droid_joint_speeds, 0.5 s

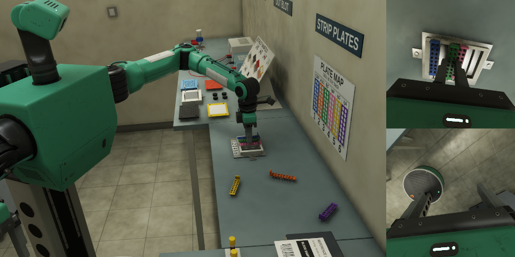R joints -32 86 62 127 -75 115 -143, 351 -467 250, 0 0 -100, 0 -100 0, 110. L joints 88 79 -98 108 86 -80 55, 499 475 36, 1 0 -100, 43 -90 0, 17. Torso joints 632. Base. Camera 855 -670 694, -41 79 -45, 90 42 -9

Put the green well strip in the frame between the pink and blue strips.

[0.00, 0.00, 0.00, 0.00, 0.00, 0.00, 0.00, 0.00, 0.00, 0.00, 0.00, 0.00, 0.00, -0.02, 0.00, 0.76, 0.000, 0.000, 0.000, 0.000]
